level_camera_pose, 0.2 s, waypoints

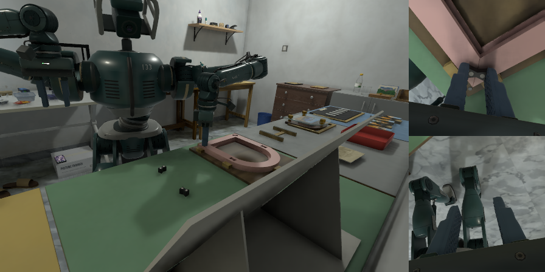R -414 153 594, 0 100 0, -93 0 -36, 41. L 20 294 707, 1 100 0, -7 0 -100, 21. Base. Camera 337, 2 36 93, 100 -6 0
R396538399500600500407500464041 L505574427501600500493500400021 B500500500

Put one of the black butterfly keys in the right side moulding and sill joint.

L505573427501600500493500400036
